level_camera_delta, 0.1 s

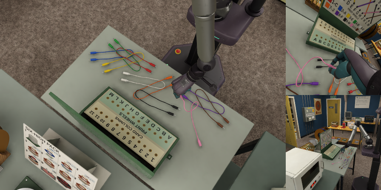R 173 1226 417, 0 100 0, -84 0 -54, 1, tips 17 36 124, 17 57 125, 6 45 63, -10 43 56, -22 42 50. Base. Camera 2192, -1 95 32, 100 1 0

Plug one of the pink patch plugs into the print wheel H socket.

R481567528500500500499t503517494i502483493m500500500r500500500l501500500 B500500500
